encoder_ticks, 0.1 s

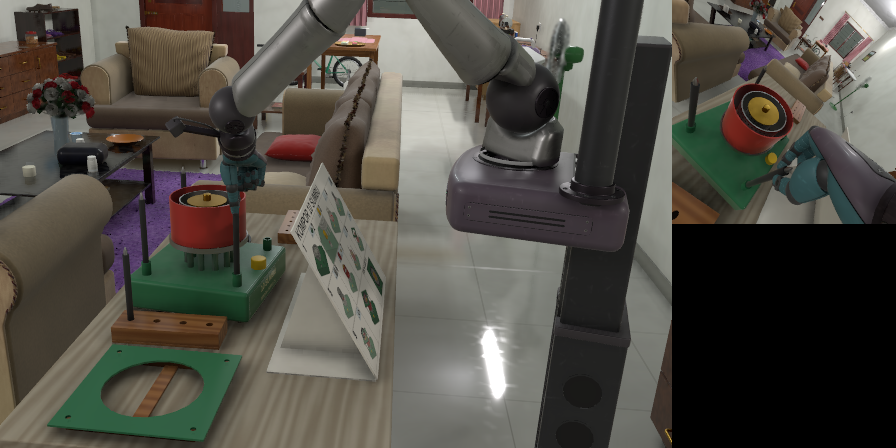R joints -48 54 -40 96 -10 41 102, 554 53 236, 1 -2 -100, 30 -95 2, 1, tips 15 35 124, 16 56 125, 7 45 63, -10 42 56, -22 41 51. Torso joints 858. Base. Camera -3 1185 666, 28 -89 -35, -95 -31 3
1500,2664,1594,3135,1931,2511,3206,1,15,35,124,16,56,125,7,45,63,-10,42,56,-22,41,51,858,0,0,2048

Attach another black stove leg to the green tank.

1505,2666,1597,3133,1933,2509,3204,0,17,47,120,18,44,121,7,45,63,-11,42,56,-21,41,51,858,0,0,2048
